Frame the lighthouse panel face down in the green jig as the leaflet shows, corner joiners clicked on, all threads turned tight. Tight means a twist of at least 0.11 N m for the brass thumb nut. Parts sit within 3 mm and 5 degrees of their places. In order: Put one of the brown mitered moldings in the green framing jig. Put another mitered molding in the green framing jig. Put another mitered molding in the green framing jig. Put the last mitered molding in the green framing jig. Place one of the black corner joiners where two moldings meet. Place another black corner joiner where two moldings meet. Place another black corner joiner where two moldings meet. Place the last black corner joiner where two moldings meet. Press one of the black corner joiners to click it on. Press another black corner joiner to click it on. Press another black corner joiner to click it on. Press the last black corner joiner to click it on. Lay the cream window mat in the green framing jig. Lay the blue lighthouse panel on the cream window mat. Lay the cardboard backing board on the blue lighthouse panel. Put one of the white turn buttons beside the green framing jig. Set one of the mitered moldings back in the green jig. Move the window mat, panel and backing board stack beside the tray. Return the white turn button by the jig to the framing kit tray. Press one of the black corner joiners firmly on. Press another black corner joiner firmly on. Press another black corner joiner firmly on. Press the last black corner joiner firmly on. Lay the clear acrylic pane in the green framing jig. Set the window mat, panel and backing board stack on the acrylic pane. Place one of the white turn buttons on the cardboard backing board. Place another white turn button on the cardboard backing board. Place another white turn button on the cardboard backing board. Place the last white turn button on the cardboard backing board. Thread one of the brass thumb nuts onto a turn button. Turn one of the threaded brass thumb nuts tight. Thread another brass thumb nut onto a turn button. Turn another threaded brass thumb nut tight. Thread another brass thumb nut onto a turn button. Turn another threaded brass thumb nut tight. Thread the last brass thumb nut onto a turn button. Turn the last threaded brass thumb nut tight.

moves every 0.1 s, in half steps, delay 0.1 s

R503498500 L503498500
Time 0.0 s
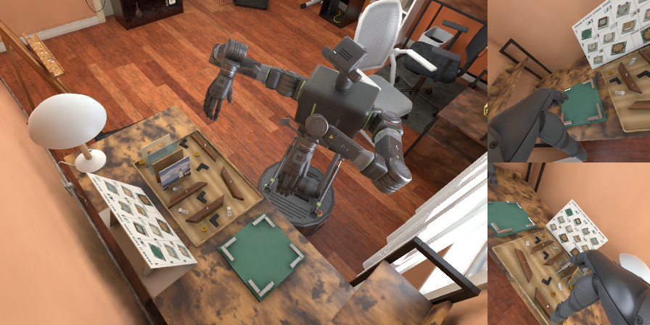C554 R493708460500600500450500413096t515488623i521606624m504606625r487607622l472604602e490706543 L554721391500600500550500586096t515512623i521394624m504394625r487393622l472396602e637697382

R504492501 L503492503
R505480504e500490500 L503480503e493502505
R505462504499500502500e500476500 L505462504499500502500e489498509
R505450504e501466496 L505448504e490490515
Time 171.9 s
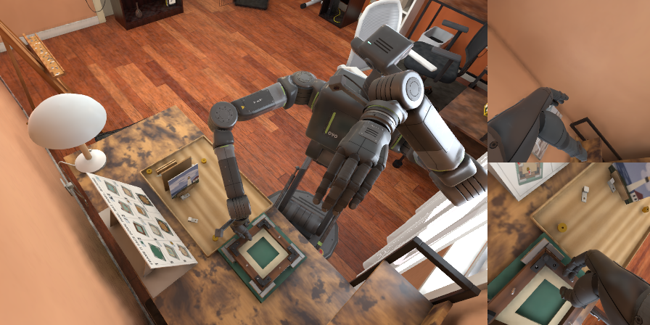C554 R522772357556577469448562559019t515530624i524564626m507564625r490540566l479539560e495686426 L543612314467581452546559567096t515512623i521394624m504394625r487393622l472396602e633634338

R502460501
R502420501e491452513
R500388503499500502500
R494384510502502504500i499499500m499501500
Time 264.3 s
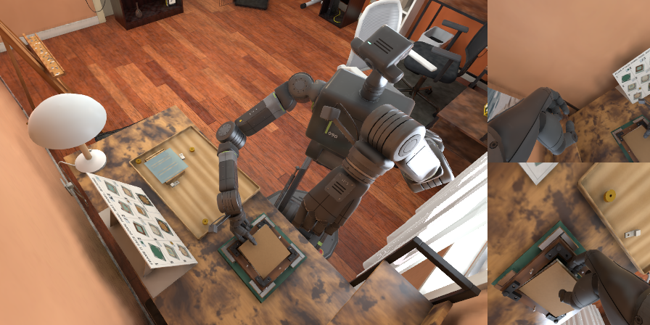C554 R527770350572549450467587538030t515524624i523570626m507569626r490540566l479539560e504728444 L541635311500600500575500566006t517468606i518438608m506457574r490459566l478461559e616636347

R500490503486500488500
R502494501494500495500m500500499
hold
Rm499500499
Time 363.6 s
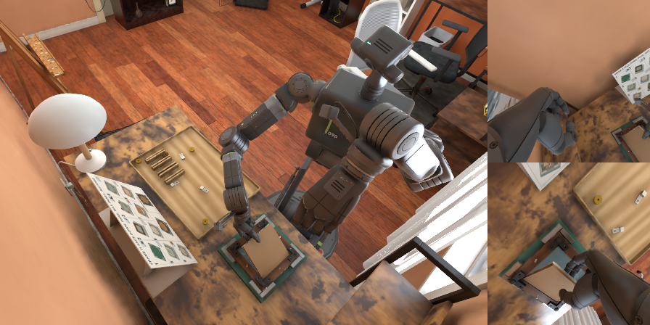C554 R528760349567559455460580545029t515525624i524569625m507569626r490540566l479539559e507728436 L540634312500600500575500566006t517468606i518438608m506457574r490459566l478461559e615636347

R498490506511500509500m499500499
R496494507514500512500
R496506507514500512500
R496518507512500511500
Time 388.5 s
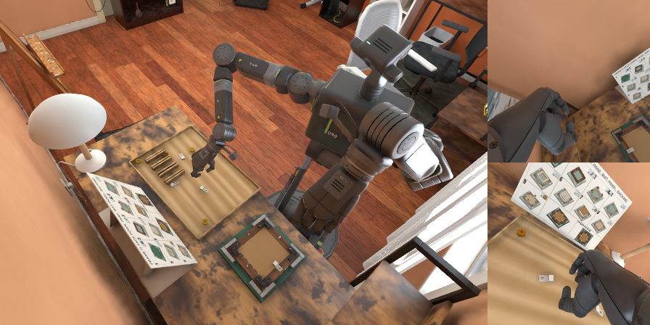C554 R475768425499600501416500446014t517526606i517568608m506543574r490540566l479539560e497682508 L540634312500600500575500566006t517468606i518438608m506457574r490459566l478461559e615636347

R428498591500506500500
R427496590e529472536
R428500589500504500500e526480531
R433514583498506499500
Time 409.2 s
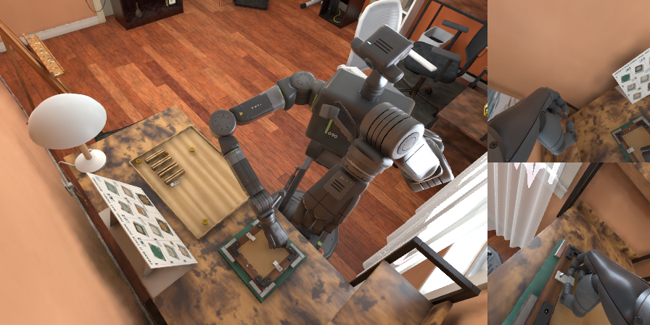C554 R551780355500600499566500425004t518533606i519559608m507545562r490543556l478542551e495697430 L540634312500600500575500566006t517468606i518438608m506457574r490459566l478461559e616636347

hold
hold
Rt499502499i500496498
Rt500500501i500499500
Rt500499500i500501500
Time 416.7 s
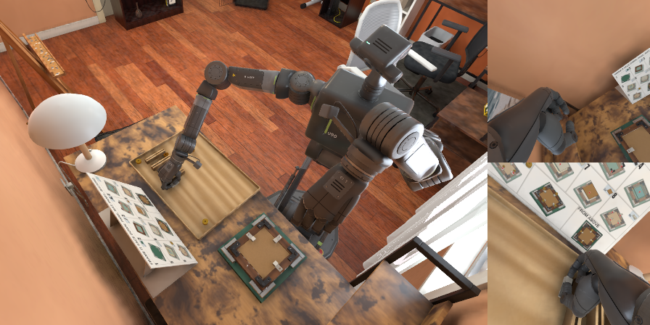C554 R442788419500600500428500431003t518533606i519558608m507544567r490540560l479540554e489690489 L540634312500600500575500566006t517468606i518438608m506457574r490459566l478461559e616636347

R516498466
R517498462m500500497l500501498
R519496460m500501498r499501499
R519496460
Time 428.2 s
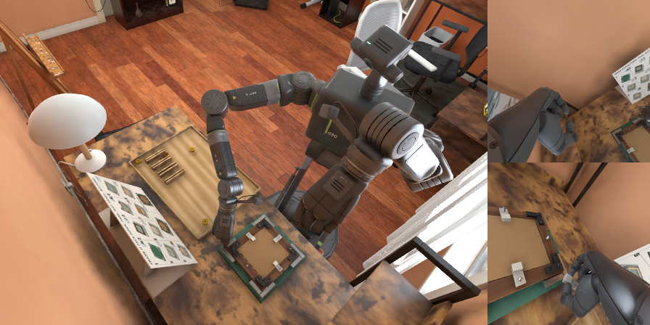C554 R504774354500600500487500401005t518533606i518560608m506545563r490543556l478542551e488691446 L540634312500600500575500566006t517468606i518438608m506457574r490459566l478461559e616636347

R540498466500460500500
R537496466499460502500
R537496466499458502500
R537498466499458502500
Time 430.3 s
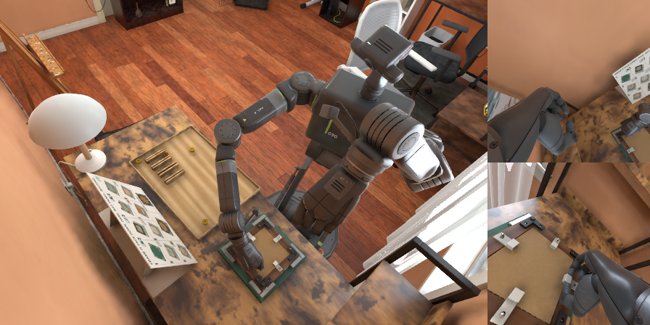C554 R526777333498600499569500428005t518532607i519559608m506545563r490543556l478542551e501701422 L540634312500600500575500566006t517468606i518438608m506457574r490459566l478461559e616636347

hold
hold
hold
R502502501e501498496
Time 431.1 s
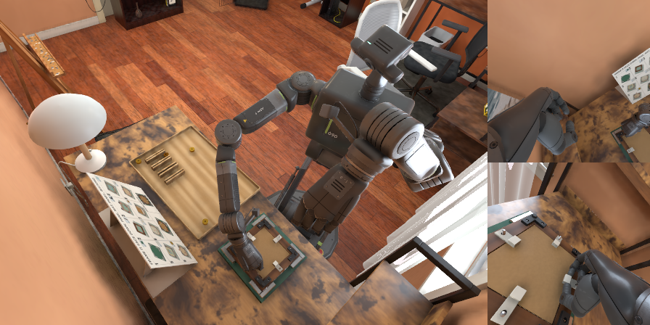C554 R526779333498600498569500428005t519532607i519559607m506545563r490543556l478542551e501702421 L540634312500600500575500566006t517468606i518438608m506457574r490459566l478461559e616636347

hold
hold
R502492501
R502484501
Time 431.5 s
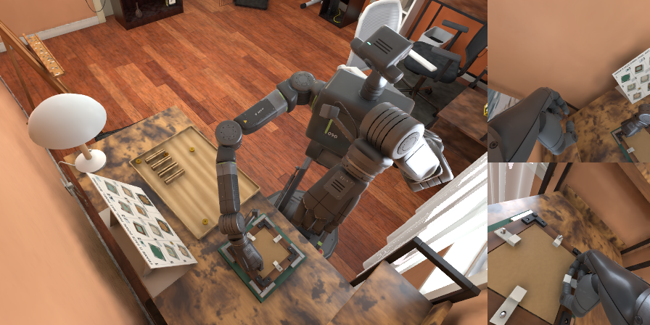C554 R526779333498600498569500428005t518532607i519559607m506545563r490543556l478542551e502702421 L541634312500600500575500566006t517468606i518438608m506457574r490459566l478461559e615636347

R502476501
R502476501
R502484501
hold
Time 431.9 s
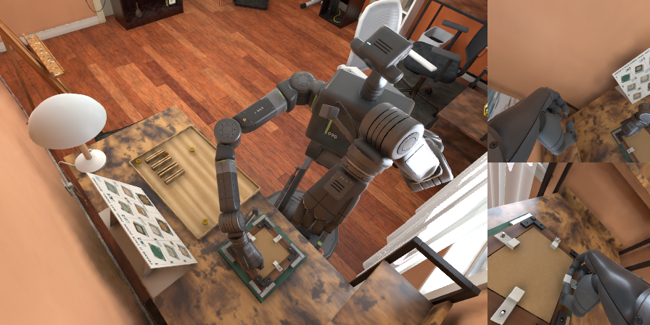C554 R526776333498600499569500428005t518532607i519559607m506545563r490543556l478542551e500700421 L540634312500600500575500566006t517468606i518438608m506457574r490459566l478461559e615636347

Rt500506497i500494497
hold
hold
R500470506
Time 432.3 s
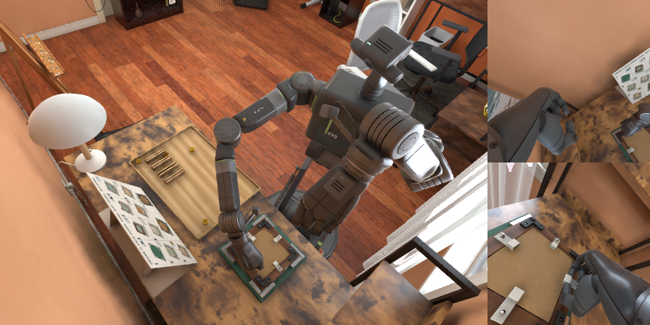C554 R526776333498600499569500428005t518532607i518559607m506545563r490543556l478542551e500700421 L540634312500600500575500566006t517468606i518438608m506457574r490459566l478461559e615636347

R494448516
R473452543
R454478574e459480571
R441492595e456484589
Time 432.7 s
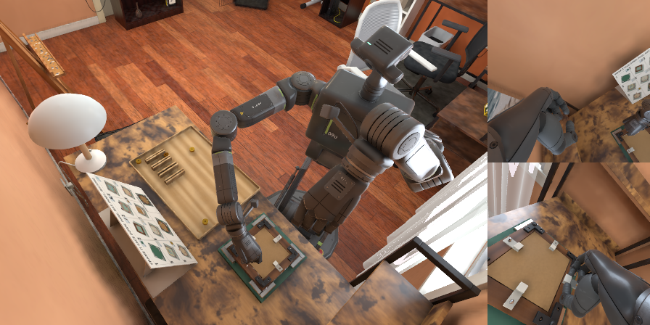C554 R523768339498600498569500428005t518532607i518559607m506545563r490543556l478542551e497696426 L541634312500600500575500566006t517468606i518438608m506457574r490459566l478461559e615636347

R437496599e462490592
R439498598501498498500e471496591
R440498596e476496591
R440498599e482496591
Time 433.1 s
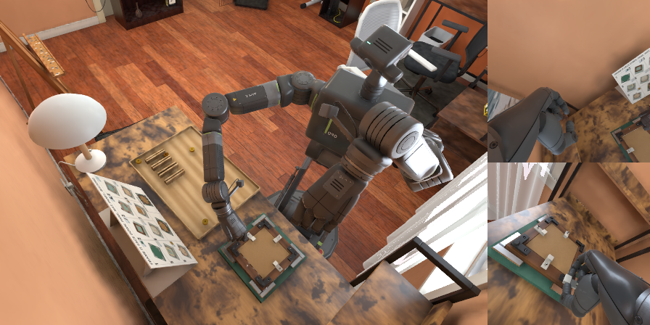C554 R510768358499600498569500428005t518532607i518559607m506545563r490543556l478542551e489693444 L540634312500600500575500566006t517468606i518438608m506457574r490459566l478461559e616636347

R440498599503500500500e488494587
R440498596e493492584
R440502596e497494577
R441510595501500498500
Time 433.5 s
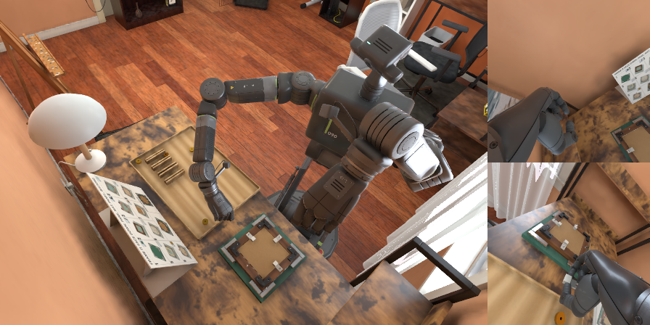C554 R496768381499600499569500428005t518532607i518559607m506545563r490543556l478542551e486691467 L540634312500600500575500566006t517468606i518438608m506457574r490459566l478461559e615636347

R446522586
R462556562
R480584533503500500500
R495584512
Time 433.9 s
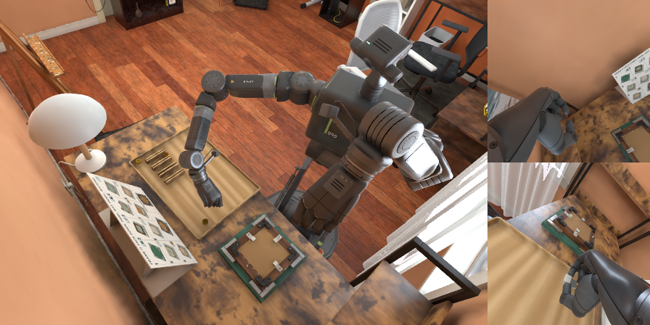C554 R488779394500600500569500428005t518532607i518559607m506545563r490543556l478542551e487695474 L540634312500600500575500566006t517468606i518438608m506457574r490459566l478461559e616636347

R500564503
R502542501e503518484
R503528500e502510486
R503514500
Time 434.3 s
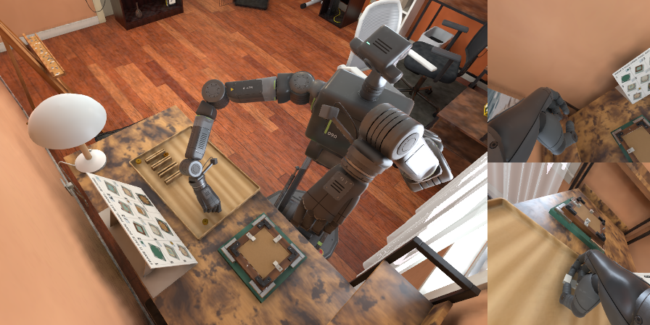C554 R487788394500600500569500428005t518532607i518559607m506545563r490543556l478542551e488699472 L540634312500600500575500566006t517468606i518438608m506457574r490459566l478461559e616636347

hold
hold
Rt500504499i501496498
Rt500501499i500498499
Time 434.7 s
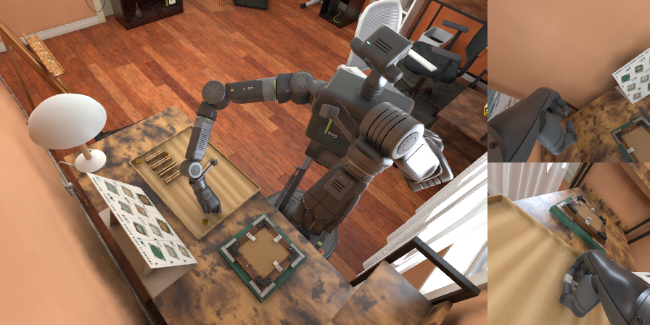C554 R487790394500600500569500428004t518533606i518559607m506545563r490543556l478542551e488700470 L540634312500600500575500566006t517468606i518438608m506457574r490459566l478461559e616636347

Rt500499500i500501500
Rt500498500i500501500
Rt500497500i500502500
Rt500497501i500503500
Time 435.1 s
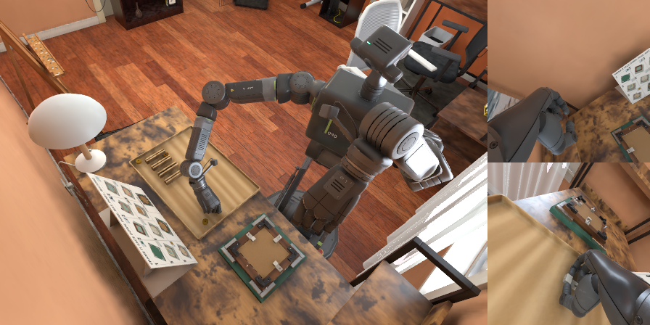C554 R487790394500600500569500428007t518531606i518560607m506545563r490543556l478542551e488700470 L540634312500600500575500566006t517468606i518438608m506457574r490459566l478461559e615636347

Rt500494501i499507501m500499502r500499501l500499501
Rt499493502i499508501m500499505r500499502l500500503
Rt499494501i499507501m500498507r500498506l500499503
Rt499496501i499505501m500499507r500499504l501498506
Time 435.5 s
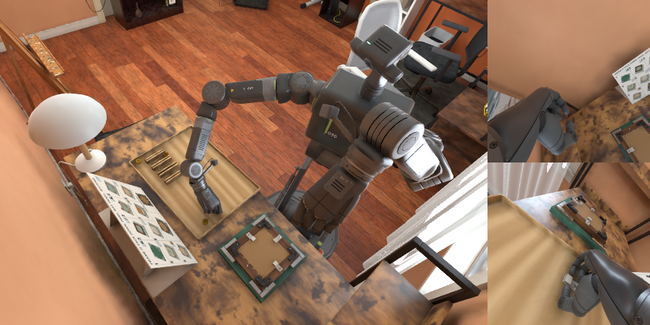C554 R487790394500600500569500428014t518526606i518567607m506544567r490542557l478541553e488700470 L541634312500600500575500566006t517468606i518438608m506457574r490459566l478461559e615636347

Rt499497500m500500506r500499507
Rt499500500i499500501l501499504
Rt500504499i500497499m500500501r500499503l501500501
Rt500507499i501494499m500500497r500500497l500501498
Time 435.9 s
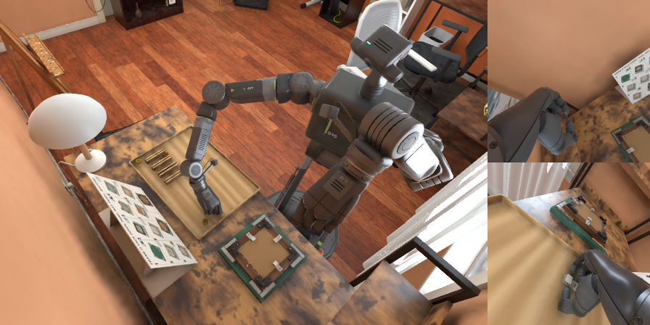C554 R487790394500600500569500428016t517525606i517568607m506544574r490540565l479539559e488700470 L540634312500600500575500566006t517468606i518438608m506457574r490459566l478461559e615636347

Rr500500497l501500497
Rt501504499i501496499m500500497r500500497l501500497
R503486500i500499500m500500497r500500497l501501498
R503464500t500499501i499501501m500500497l500500498
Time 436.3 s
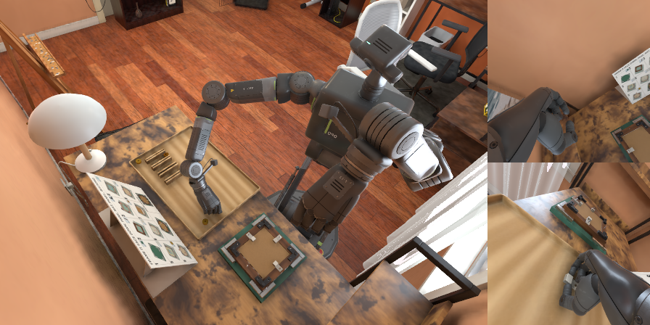C554 R487789394500600500569500428007t518531605i518563606m507543569r490540561l479540555e488700471 L540634312500600500575500566006t517468606i518438608m506457574r490459566l478461559e615636347

R501448498t499495502i499505502m500500505r500500502l500500502
R501448498
R501464498r500500503
R501482498t500499500r500500502l500500502
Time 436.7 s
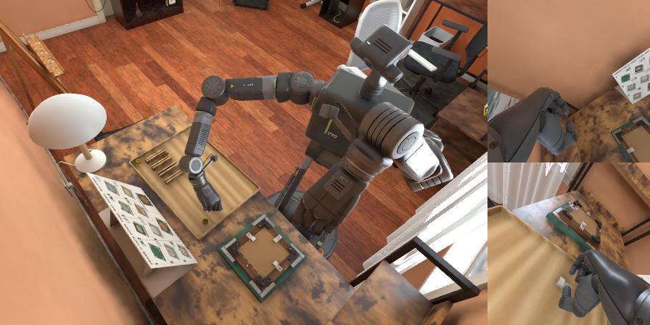C554 R487781394500600500569500428013t517527607i517567608m507543574r490540563l479540557e487696473 L540634312500600500575500566006t517468606i518438608m506457574r490459566l478461559e616636347

Rr500500502
Rr500500502l500500502
Rr500500502
hold
R504496501500502500500l500499501
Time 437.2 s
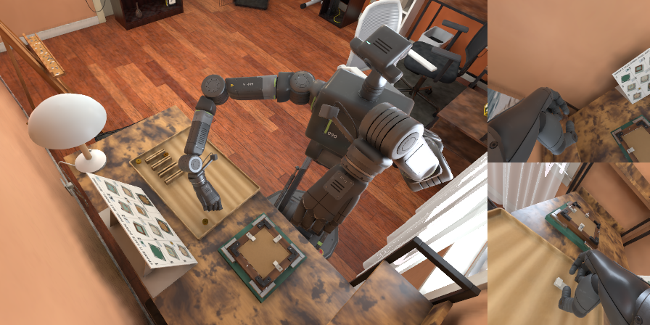C554 R487780393500600500569500428014t517527606i517568608m507543574r490540566l479540559e487696473 L540634312500600500575500566006t517468606i518438608m506457574r490459566l478461559e616636347

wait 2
R502498501
hold
R502500501
R503512503500504500500
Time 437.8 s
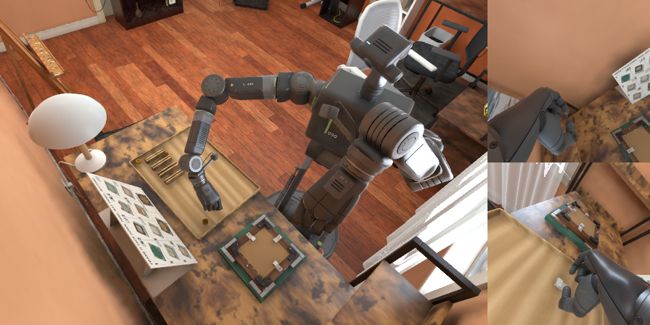C554 R487780393500600500569500427014t517527606i517568608m507543574r490540566l478539560e487696474 L540634312500600500575500566006t517468606i518438608m506457574r490459566l478461559e616636347

R505526504500510500500
R506534502
R504532501
R503526500
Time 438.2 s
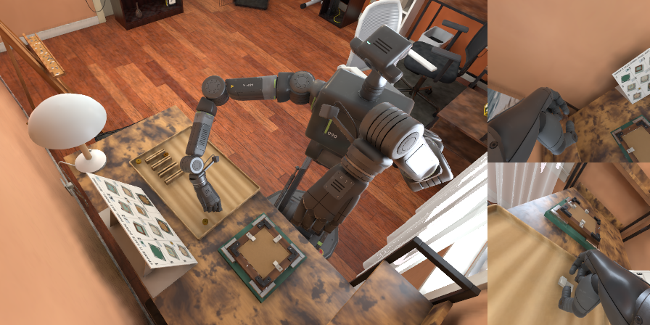C554 R488786394500600500565500424014t517527606i517568608m507543574r490540566l478539560e488699473 L540634312500600500575500566006t517468606i518438608m506457574r490459566l478461559e616636347

R502518501
hold
R503500500
hold
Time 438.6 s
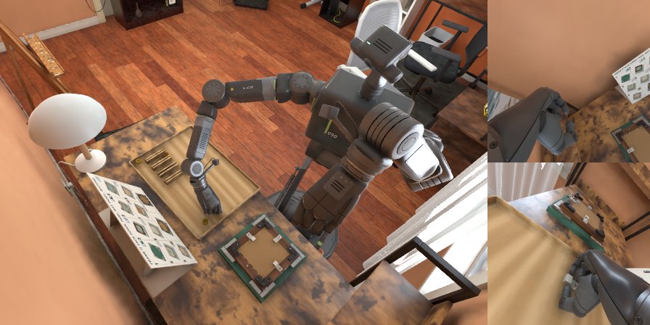C554 R487789394500600500565500424014t517527606i517568608m507543574r490540566l478539560e488700472 L540634312500600500575500566006t517468606i518438608m506457574r490459566l478461559e616636347

Rt500505500i500495500
hold
Ri500495500
Ri500495500
Rt500501500i500495500
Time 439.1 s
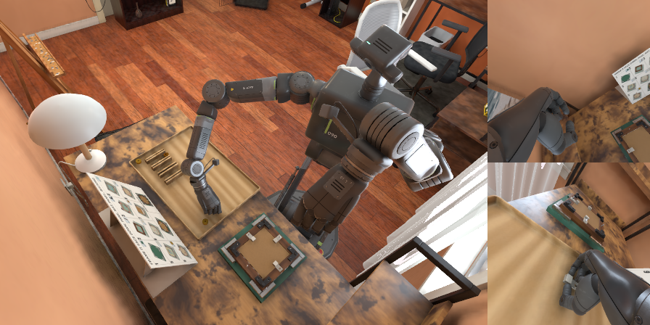C554 R487789394500600500565500424007t517531606i518563608m507543574r490540566l478539560e488700472 L540634312500600500575500566006t517468606i518438608m506457574r490459566l478461559e616636347

Rt501502500i501495500
Rt500500499i500499499l500500499
Rt501502498i501497498m500500498r500500498l501501498
Rt501505497i501495497m500500497r500500497l501500497
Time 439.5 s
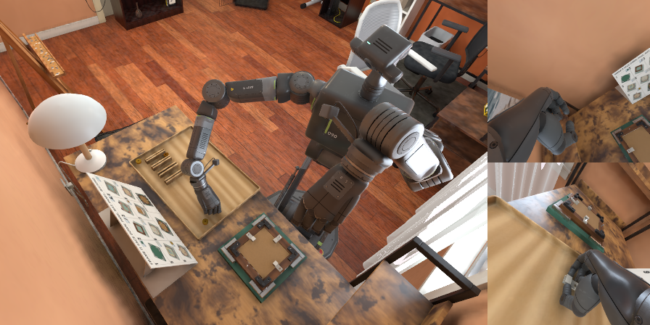C554 R488789394500600500565500424005t517531606i518560608m507543574r490540566l478539560e488700472 L540634312500600500575500566006t517468606i518438608m506457574r490459566l478461559e616636347

Rm500500497r500500497l501501497
Rt500506498i501493497m500500497r500500497
Rm500500497r500500497l501500498
Rm500500497r500500497l500500498
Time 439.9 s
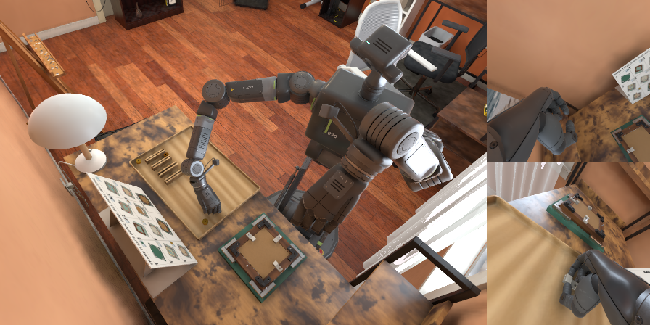C554 R488789394500600500565500424004t518533606i518559608m507544570r490540562l479540556e488700472 L540634312500600500575500566006t517468606i518438608m506457574r490459566l478461559e616636347

Rm500500497r500500497l500500498
hold
R503494500m500500497r500501497l500501498
R503472500
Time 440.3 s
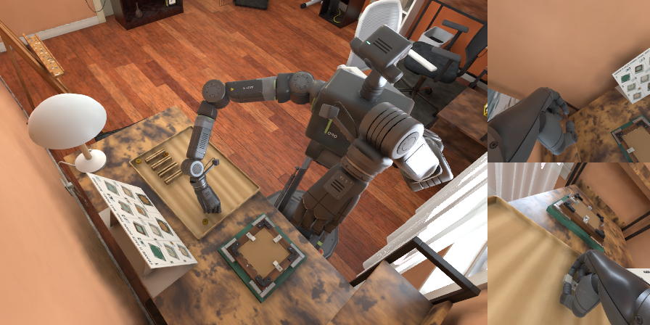C554 R488789394500600500565500424004t518533606i518559608m507544567r490540559l479540554e488700472 L540634312500600500575500566006t517468606i518438608m506457574r490459566l478461559e616636347

R503446500m500500497l500501498
R505430494m500501498r499501499
R514430483e495466509
R530446457e493476478
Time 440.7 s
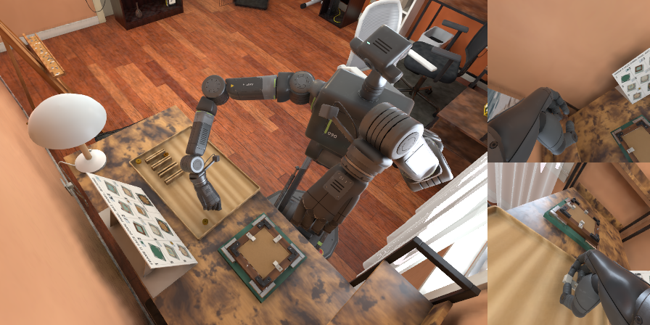C554 R488779393500600500565500424004t518533606i518559608m507544563r490541557l478541552e487695475 L540634312500600500575500566006t517468606i518438608m506457574r490459566l478461559e616636347

R548466430r500501499l500501499
R560486409
R564494405
R564496405
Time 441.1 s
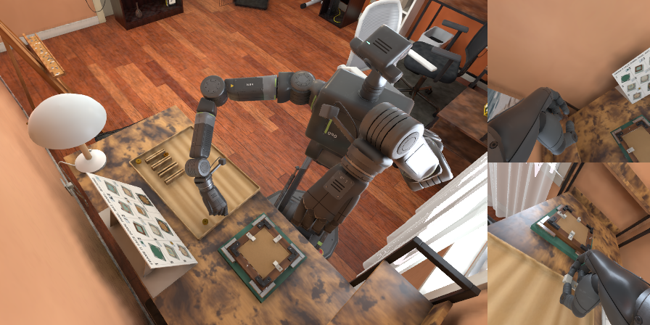C554 R497774379500600501565500424004t518533606i518559608m507545563r490542556l478542551e486695463 L540634312500600500575500566006t517468606i518438608m506457574r490459566l478461559e615636347

R564496405499498502500e511506411
R564496405e515504407
R564496405e522506405
R564498405500498500500e529510406
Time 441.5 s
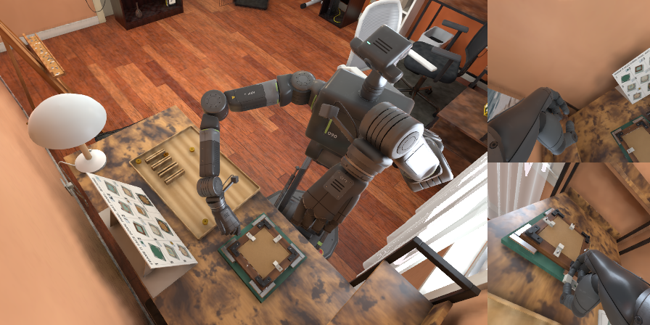C554 R509774360500600501566501425004t518533606i518559608m507545563r490542556l478542551e489696444 L540634312500600500575500566006t517468606i518438608m506457574r490459566l478461559e616636347

R563496404e536510404
R563498409e541512411
R558498415e544512419
R545504436e538512438
